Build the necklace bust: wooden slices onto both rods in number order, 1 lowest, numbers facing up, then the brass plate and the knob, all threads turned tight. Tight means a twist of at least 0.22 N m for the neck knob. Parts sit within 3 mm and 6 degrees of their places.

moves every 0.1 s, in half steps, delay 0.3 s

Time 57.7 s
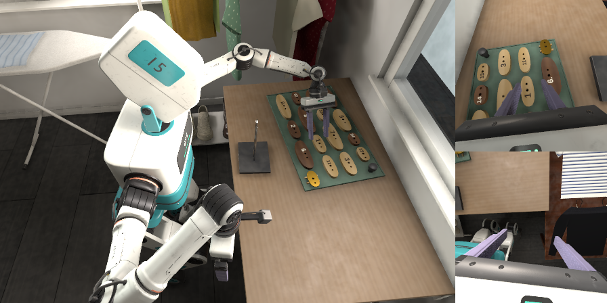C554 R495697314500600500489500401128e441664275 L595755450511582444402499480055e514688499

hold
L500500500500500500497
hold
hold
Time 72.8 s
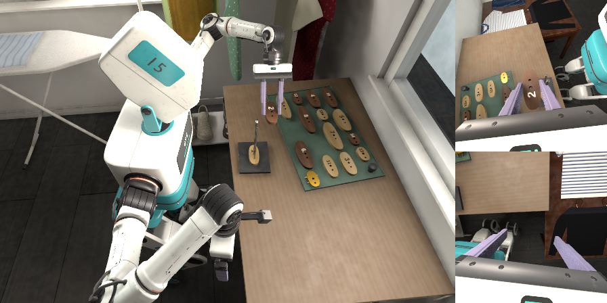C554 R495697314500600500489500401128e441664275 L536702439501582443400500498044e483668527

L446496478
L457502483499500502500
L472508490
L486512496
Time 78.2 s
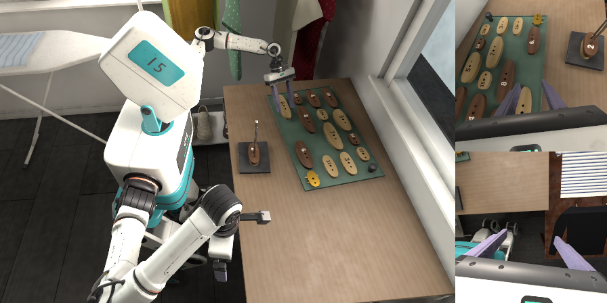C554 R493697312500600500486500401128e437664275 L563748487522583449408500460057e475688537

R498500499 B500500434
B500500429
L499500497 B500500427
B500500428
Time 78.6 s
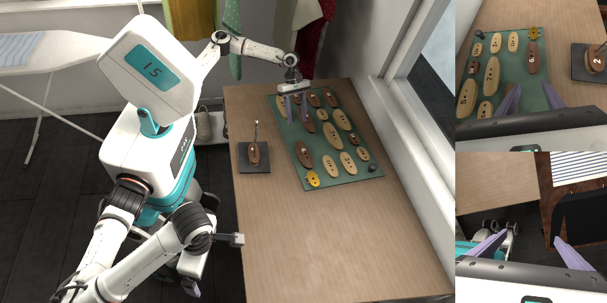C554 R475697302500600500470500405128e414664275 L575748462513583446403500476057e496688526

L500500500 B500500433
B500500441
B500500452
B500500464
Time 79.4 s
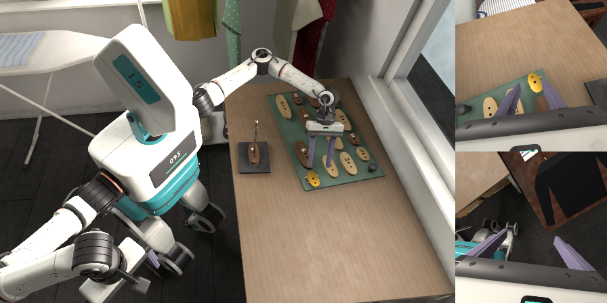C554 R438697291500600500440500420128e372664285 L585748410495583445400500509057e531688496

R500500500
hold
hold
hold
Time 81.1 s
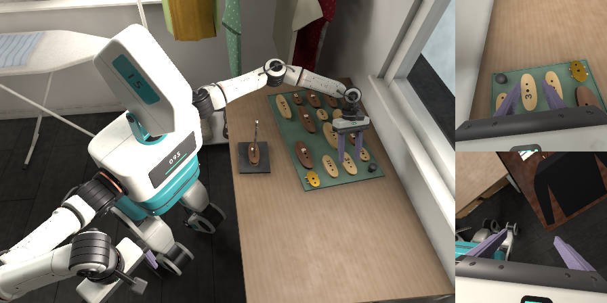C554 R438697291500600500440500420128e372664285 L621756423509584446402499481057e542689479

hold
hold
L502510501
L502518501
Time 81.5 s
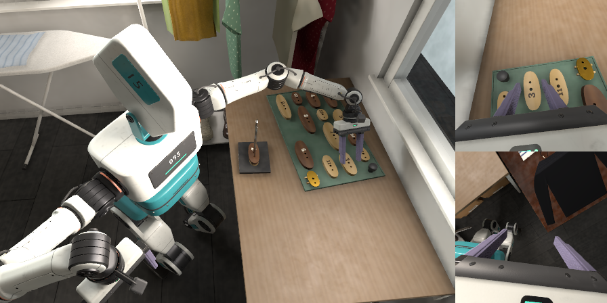C554 R438697291500600500440500420128e372664285 L621757424510584447402500480057e542690479

L501522498
L501522498
L500520500
L502514501
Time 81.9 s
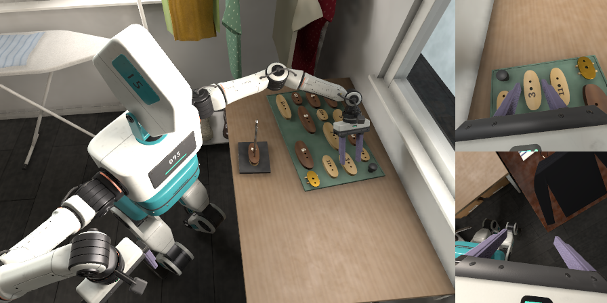C554 R438697291500600500440500420128e372664285 L622760424510584447402500480057e543691478

L500508500
hold
hold
hold
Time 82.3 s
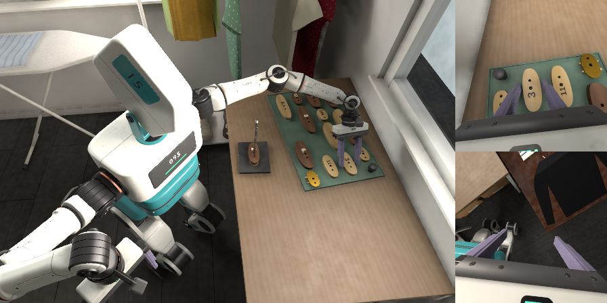C554 R438697291500600500440500420128e372664285 L622763424510584447402500480057e543693477

L500500500500498500477
hold
hold
hold
hold
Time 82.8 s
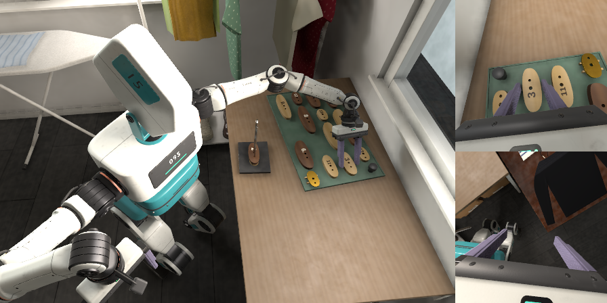C554 R438697291500600500440500420128e372664285 L622763423511584447402500480057e543692478

hold
L500490500e501490498
L500474500e497484503
L493452497500502500500e493478510
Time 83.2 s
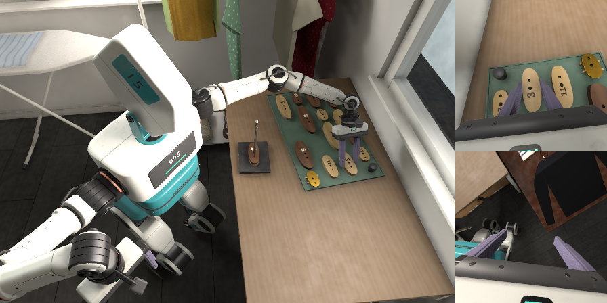C554 R438697291500600500440500420128e372664285 L622763424511584447402500480047e543692478

L482432492500504500500e489472519
L462426481500510500500e480470530
L435434469500516500500e476472540
L419444460500520500500
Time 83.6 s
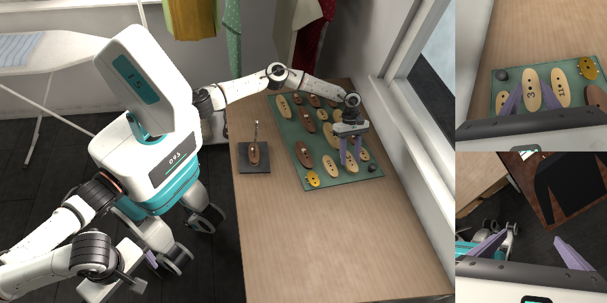C554 R438697291500600500440500420128e372664285 L621756423511584447402500480047e541688480

L414448457499522502500
L412448456499524502500
L412448456499522502500
L412450456499522502500
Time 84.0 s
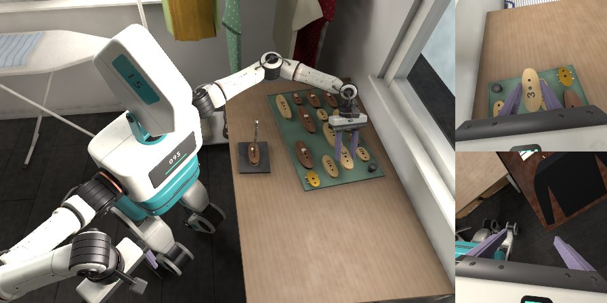C554 R438697291500600500440500420128e372664285 L607742416505584446400501492047e536683489

L412450456499522502500
L418452459499522502500
L426456465499520502500
L441466471499516502500e500484496
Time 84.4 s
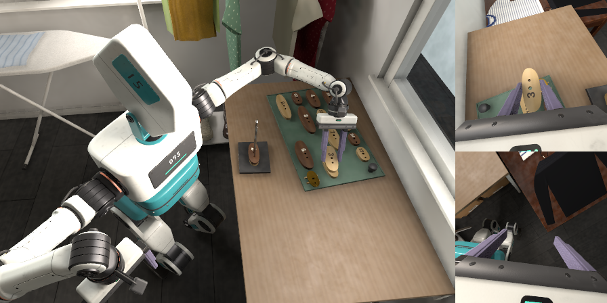C554 R438697291500600500440500420128e372664285 L588731407496584446400501508047e533682492

L459476479499510502500
L477486488
L491496496500502500500
L498500499500502500500
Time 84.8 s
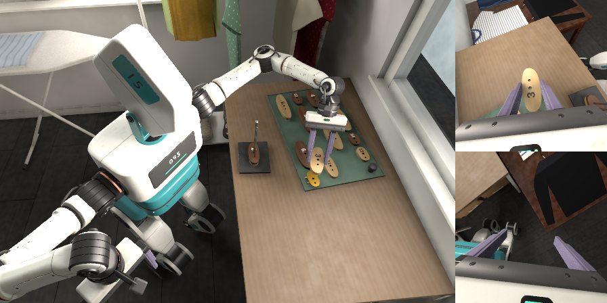C554 R438697291500600500440500420128e372664285 L572722399489584447402500521047e533679492

hold
hold
B500500504
B500500513
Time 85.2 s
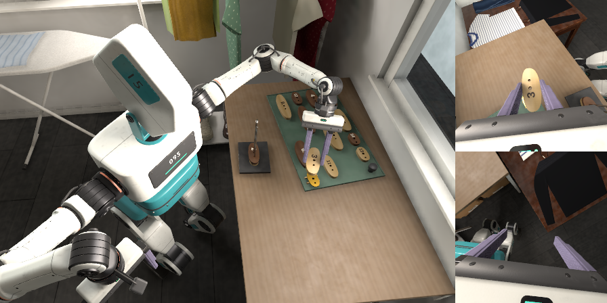C554 R438697291500600500440500420128e372664285 L571721399488584447403500522047e533679492

B500500527
R502500501 B500500541
L501500503 B500500554
R502500501 B500500563
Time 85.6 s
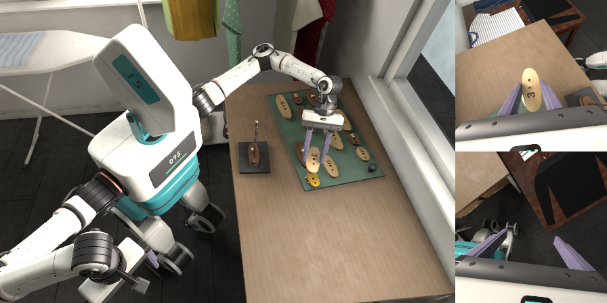C554 R441697291500600500442500418128e377664283 L571721402489584447402500520047e530679496

L499498502 B500500569
L499498502 B500500572
B500500572
B500500569
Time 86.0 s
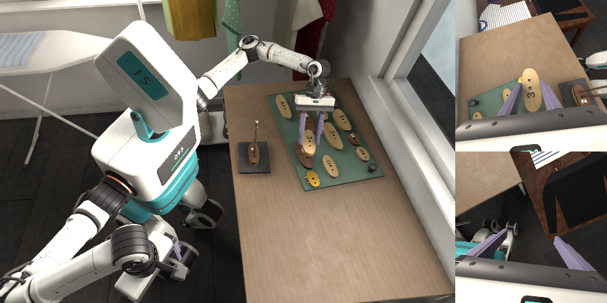C554 R464697297500600500459500409128e400664277 L569721431500584445400500500047e511679514

R500500500 B500500563
B500500555
B500500544
L501500498 B500500531
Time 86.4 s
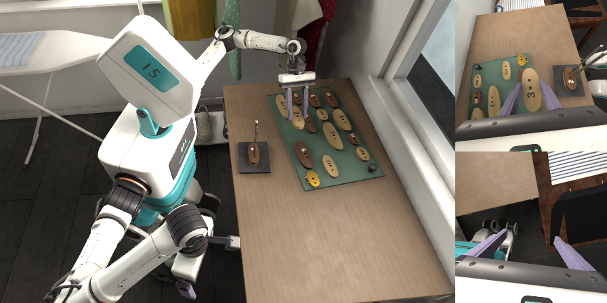C554 R484697306500600500477500403128e428664274 L562721458510584446402500482047e487679530

B500500516
R497500497 L502500496
hold
R500500500
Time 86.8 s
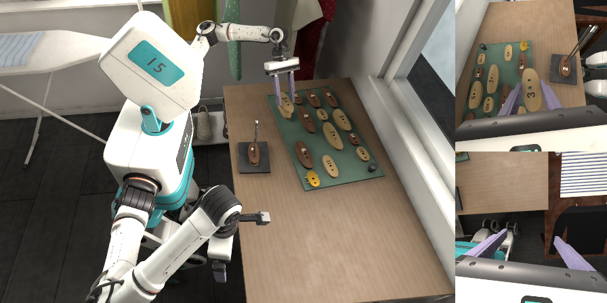C554 R496697314500600500489500401128e441664275 L555721474517584448405500470047e475679535

hold
hold
hold
L494492489500502500500
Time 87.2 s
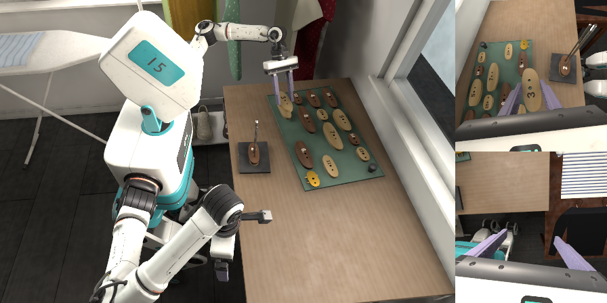C554 R495697314500600500489500401128e441664275 L555721474516584448405500470047e475679535

L485482476500506500500
L476470461500510500500
L470462449500514500500
L463456440500516500500
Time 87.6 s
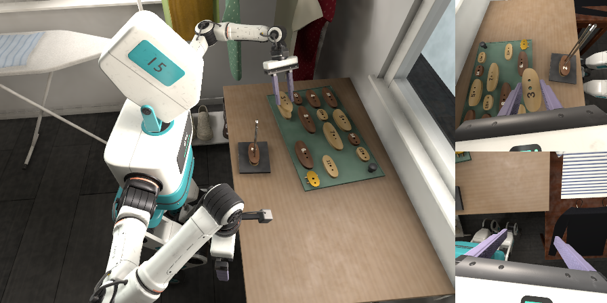C554 R496697314500600500489500401128e441664275 L554720471515584448404500472047e475679535

L458450433500518500500
L457448430499520502500
L458450431499518502500e516464479
L460458436500516500500e513466480
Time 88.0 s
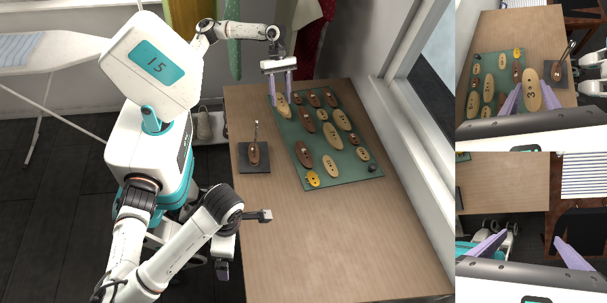C554 R496697314500600500489500401128e441664275 L546710459510584447401501483047e478674532

L465466447498514499500e512476483
L472486464497510501500e506488492
L479504479499506502500
L489508491
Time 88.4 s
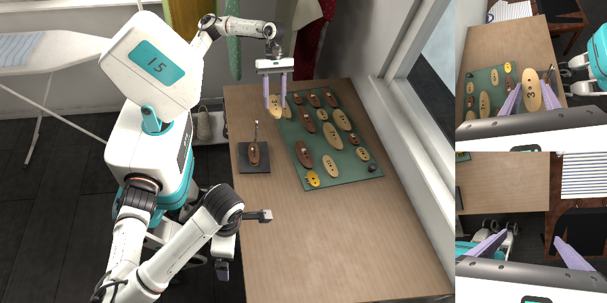C554 R495697314500600500489500401128e441664275 L537701445503584446400500495047e481667528

hold
hold
hold
hold
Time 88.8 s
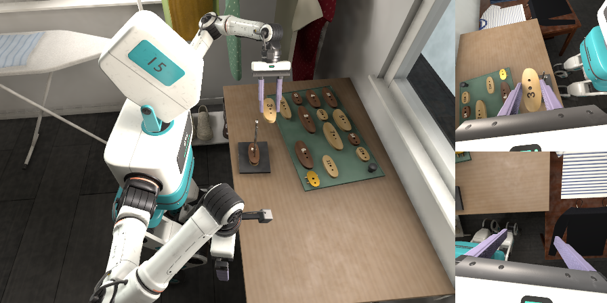C554 R496697314500600500489500401128e441664275 L535702442501584446400500498047e481667528

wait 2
L483500490
L466498478
L455496469
L450498465
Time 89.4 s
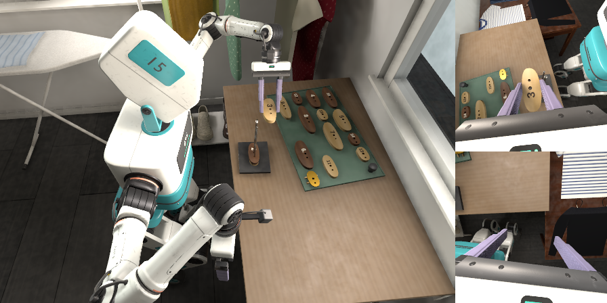C554 R496697314500600500489500401128e441664275 L533702441501584446400499498047e481667528

L459504473
L476508485498500499500
L490514493
L499518497
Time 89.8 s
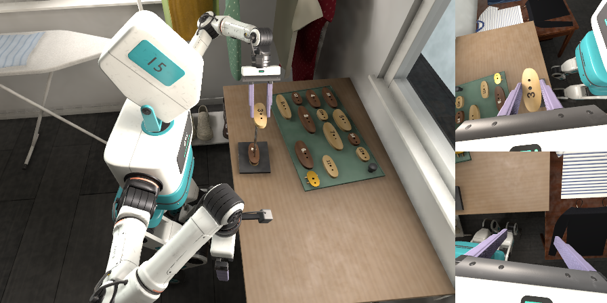C554 R495697314500600500489500401128e441664275 L523702435501584446400500498047e479667529

L500524500
L500528500
L500536500
L500548500e494512508
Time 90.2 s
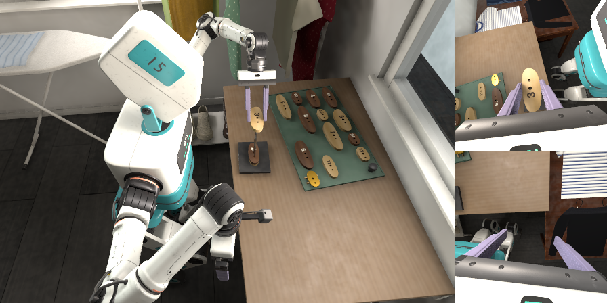C554 R496697314500600500489500401128e441664275 L523706434501584446400500498047e479668530

L500568500
L500586500
L499598502
L501600503
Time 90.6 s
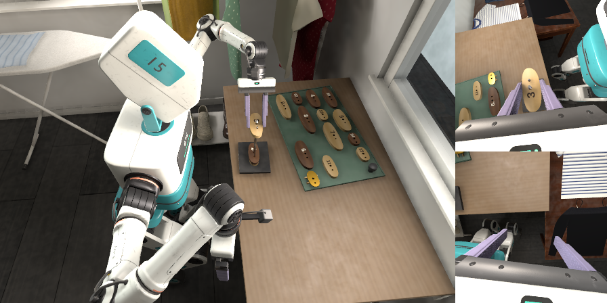C554 R495697314500600500489500401128e441664275 L522719434501584446400500498047e478672531

L500600500e505524504
L500596500e510520498
L500580500e510518498
L499562502e508514497
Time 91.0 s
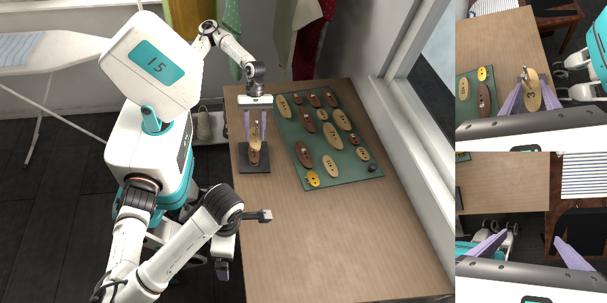C554 R496697314500600500489500401128e441664275 L523741434501584445400500498047e479679533

L499540502
L500524500500500500513
L500512500
hold
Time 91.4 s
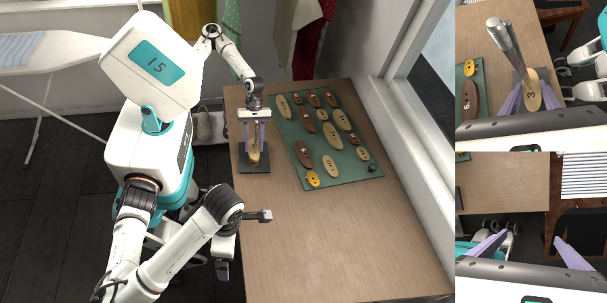C554 R496697314500600500489500401128e441664275 L523753434501584445400500498047e481682533

hold
hold
hold
hold
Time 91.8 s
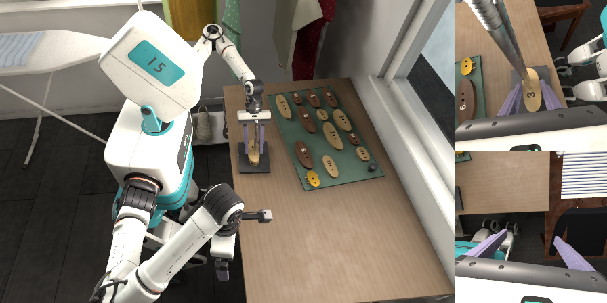C554 R496697314500600500489500401128e441664275 L523754434501584445400500498060e481682532

hold
L500484511
L499470526
L500464550
L501458566
L502436554504496502500
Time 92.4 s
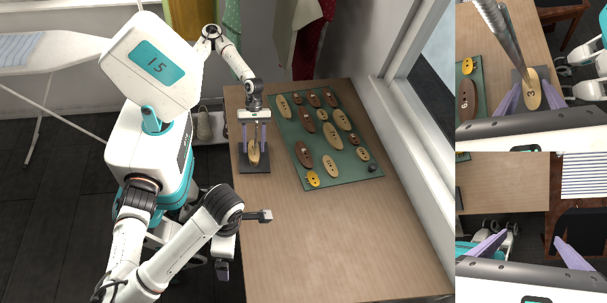C554 R496697314500600500489500401128e441664275 L522751437501584445400500498060e478683534

L505410528508492501500
L507398510511492500500
L508394501510492502500e518450484
L510394498508492501500e521442479
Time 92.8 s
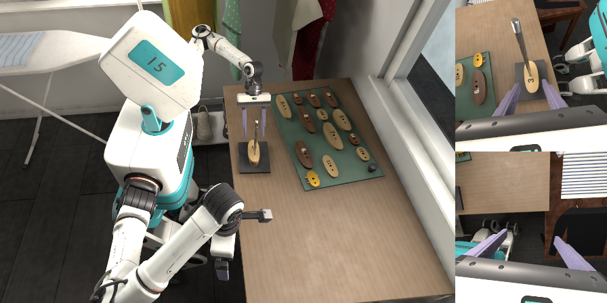C554 R495697314500600500489500401128e441664275 L523737447503585447400500495060e470685538

L513394495508492501500e519442478
L521398492508490501500e525438468
L530402487508490501500e531434459
L541422481508490501500e536438453
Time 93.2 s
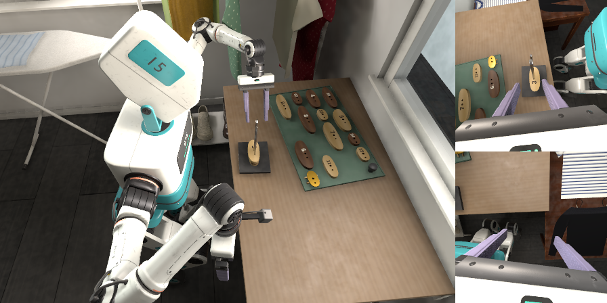C554 R495697314500600500489500401128e441664275 L526711447506589454401500487060e474673534

L550444476508490501503e538444449
L547472479508492501500e530460457
L535490485504494500500
L518498495
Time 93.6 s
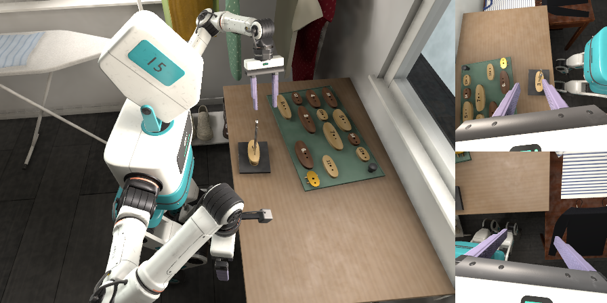C554 R496697314500600500489500401128e441664275 L535695443508591460402500480060e481660524

L504500500501500498503
L500500500
L501500498500500500500
hold
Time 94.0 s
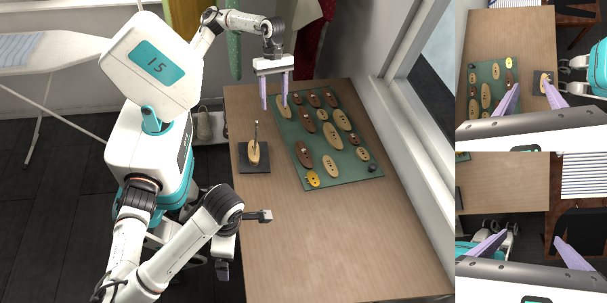C554 R495697314500600500489500401128e441664275 L538695442508592462402500479063e484657520

hold
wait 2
B500500503
B500500512
B500500526
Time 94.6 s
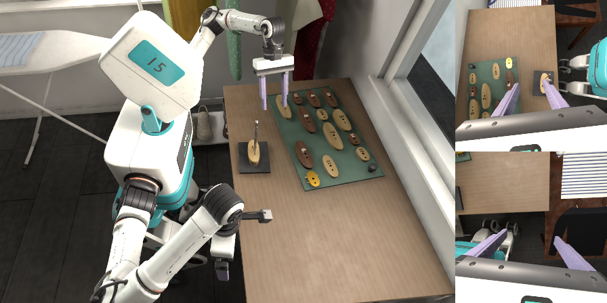C554 R496697314500600500489500401128e441664275 L538695442508592462402500478063e484657520

L498500504 B500500540
R501500503 B500500552
B500500562
R502500501 B500500569
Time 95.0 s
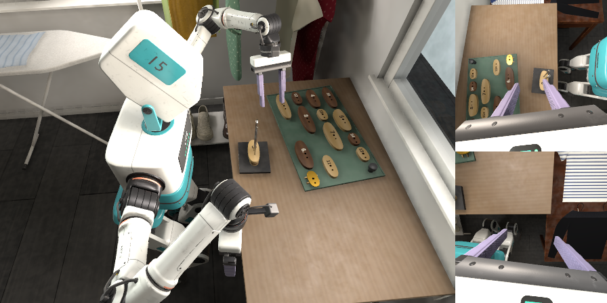C554 R502697319500600500496500400128e451664277 L535695450511592463404500472063e476657524

B500500572
L499500502 B500500574
B500500573
B500500569
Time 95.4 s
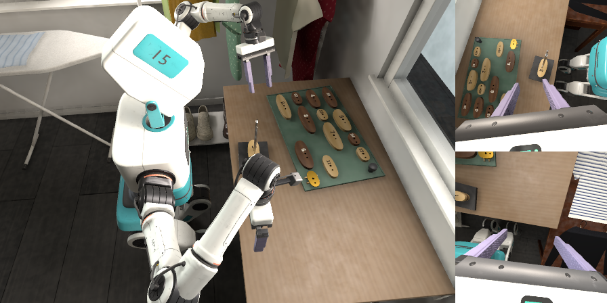C554 R520697339500600500519500402128e476664285 L522695474519592466413500450063e451657532

B500500561
L501500498 B500500552
B500500541
B500500529
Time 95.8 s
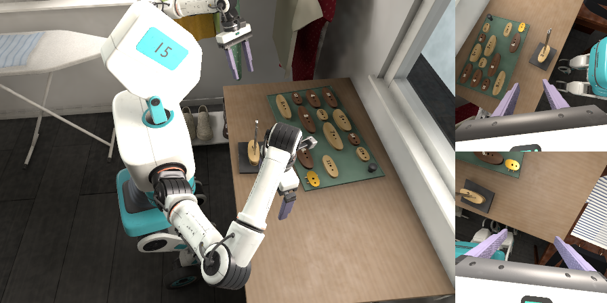C554 R531697358500600500537500407128e501664298 L509695491525592470424500436063e425657535

L501500498 B500500515
R499500497 L503500497 B505500504
B518500499
B534500499
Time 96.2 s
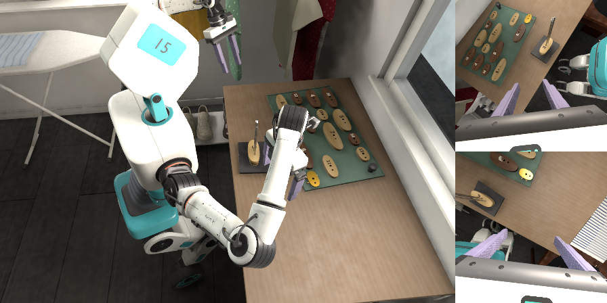C554 R535697368500600500545500411128e511664306 L501695498528592472430500429063e413657534

L505504504 B544500500
B546500501
B539500501
B525500501
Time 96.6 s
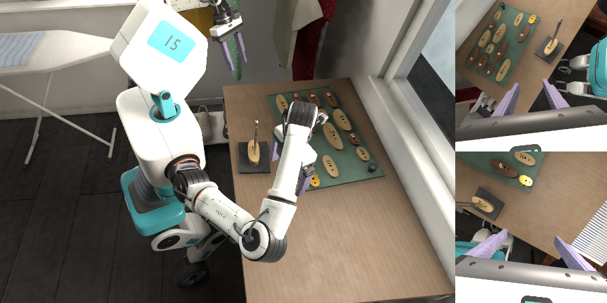C554 R546697373500600500545500411128e521664311 L512695503528592473430500429063e425657539

B508500498
B499500490
B497500477
R501500498 L503500499 B499500464
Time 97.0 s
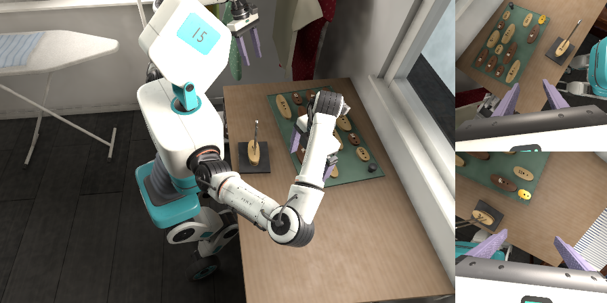C554 R557697378500600500545500411128e532664316 L523695508527592472429500429063e435657545

B500500452
R499500497 L501500498 B501500442
B501500434
L501500498 B500500428
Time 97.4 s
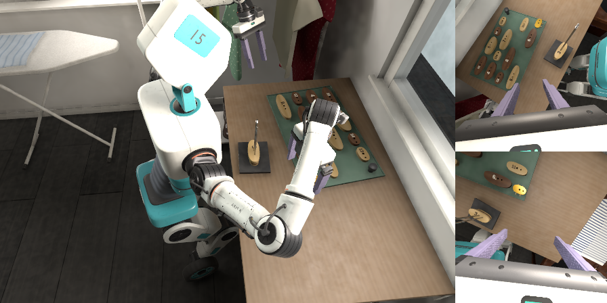C554 R550697364500600500534500406128e521664308 L533695498524592469422500438063e447657545

B500500426
R498500499 B500500426
B500500429
B500500434
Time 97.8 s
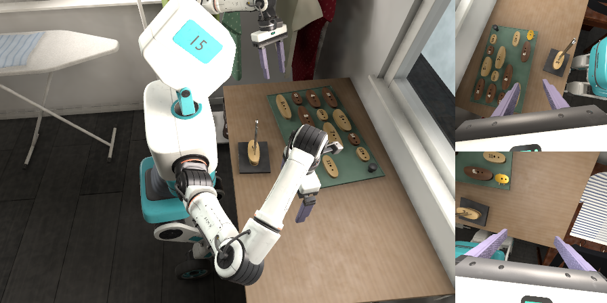C554 R538697345500600500515500401128e496664294 L547695480518592465411500454063e475657542

B500500441
B500500450
R502500501 B500500462
L499500502 B500500475
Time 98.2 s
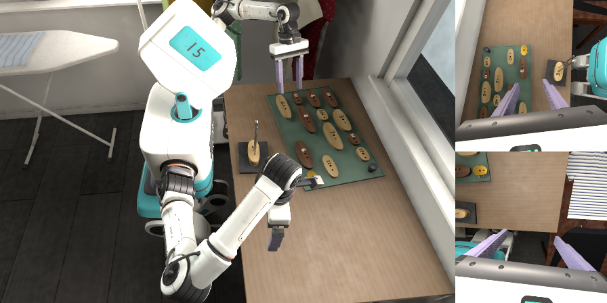C554 R520697327500600500493500400128e470664287 L558695456510592462403500475063e499657533

B500500489
R501500503 L500500504
hold
hold
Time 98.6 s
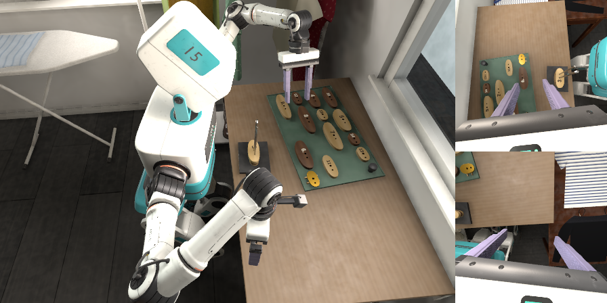C554 R514697322500600500487500401128e459664285 L560695449507592462402500481063e508657529

hold
L506510511
L515520526
L524534544
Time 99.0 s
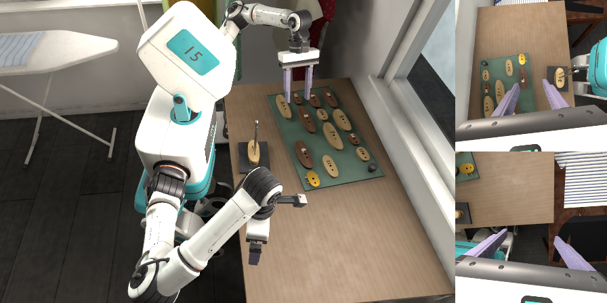C554 R515697323500600500487500401128e459664285 L560695450507592462402500481063e508657529

L532544556
L539552565
L541556571
L542558573e491530520
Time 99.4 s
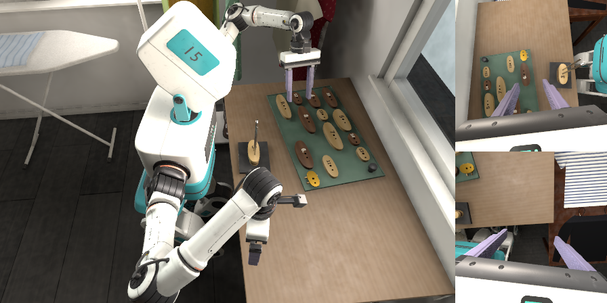C554 R514697323500600500487500401128e459664285 L566703460507592462402500481063e507662533

L542558573
L543556572
L543558572
L542558573
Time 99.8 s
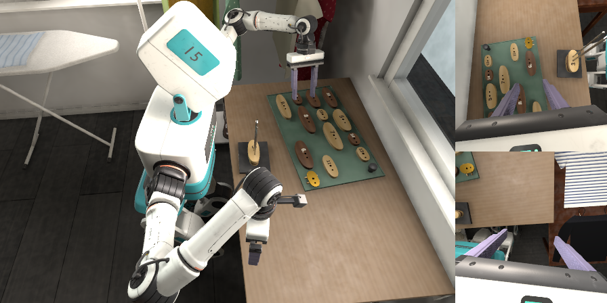C554 R514697323500600500487500401128e459664285 L575715476507592461402500481063e506670537

L544556574
L544556574
L543558572
L543558572501498498500e519514491
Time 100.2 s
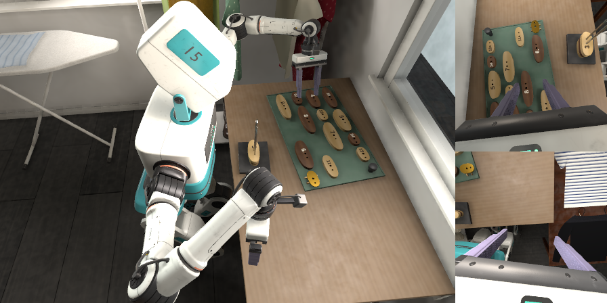C554 R514697323500600500487500401128e459664285 L583727490507592461402499481063e508676539

L543556572e526512485
L541558571e533516480
L540562568
L534564557
